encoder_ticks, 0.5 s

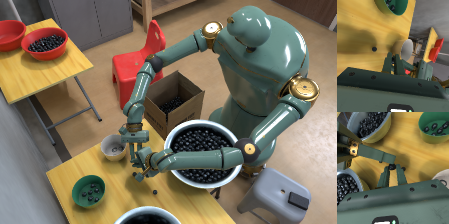R joints 97 25 -75 70 -110 50 -17, 785 -48 613, 40 61 -69, 69 -69 -21, 19. L joints 102 8 -73 47 -102 58 -166, 806 -28 627, 29 -65 -70, -7 -75 66, 9. Torso joints 15. Camera 1017 454 1580, -40 -50 -77, -79 61 2
3153,2336,1198,2849,801,2615,1856,19,3206,2138,1222,2585,885,2708,155,9,15

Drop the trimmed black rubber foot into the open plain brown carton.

3161,2343,1195,2863,795,2624,1868,13,3209,2145,1222,2592,885,2712,157,30,15
